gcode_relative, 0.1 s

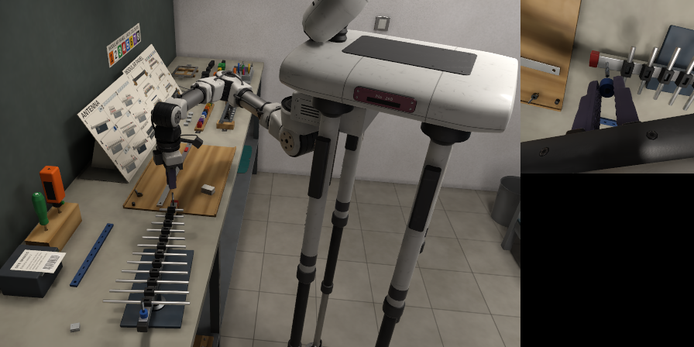R 549 240 174, 0 1 -100, -80 60 0, 16. Base. Camera -182 1115 917, 38 -76 -53, -88 -47 4

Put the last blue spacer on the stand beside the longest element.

G91 G1 X-0.6 Y0.2 Z-5.5 A0.0 B0.0 C0.0 S0.0
